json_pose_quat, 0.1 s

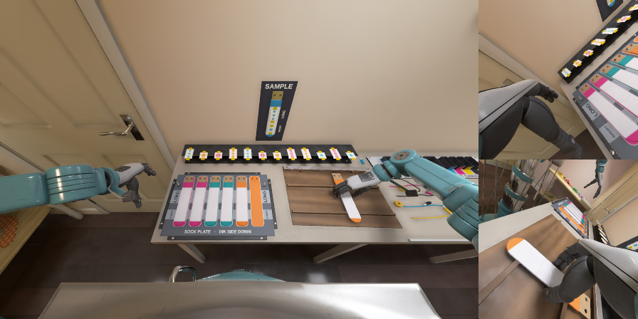R 426 -444 27, 0 0 -100, 3 100 0, 52, tips 15 13 125, 21 80 126, 4 80 125. L 380 311 162, 0 0 -100, -100 0 0, 96, tips 15 12 123, 21 -106 124, 4 -106 125. Base. Head 0 50. Camera 111 0 628, 64 0 -77, 0 -100 0
{"right": {"position": [0.426, -0.444, 0.027], "rotation": [0.000, -0.013, -1.000, -0.001], "gripper": 0.052, "thumb": [0.015, 0.013, 0.125], "index": [0.021, 0.080, 0.126], "middle": [0.004, 0.080, 0.125]}, "left": {"position": [0.380, 0.311, 0.162], "rotation": [0.000, 0.707, -0.707, 0.000], "gripper": 0.096, "thumb": [0.015, 0.012, 0.123], "index": [0.021, -0.106, 0.124], "middle": [0.004, -0.106, 0.125]}, "base": [0.000, 0.000, 0.000], "head": [0.001, 0.872]}

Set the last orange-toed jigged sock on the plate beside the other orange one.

{"right": {"position": [0.426, -0.444, 0.026], "gripper": 0.051, "thumb": [0.015, 0.015, 0.125], "index": [0.021, 0.079, 0.126], "middle": [0.004, 0.079, 0.125]}, "left": {"position": [0.379, 0.311, 0.162]}, "head": [0.000, 0.871]}
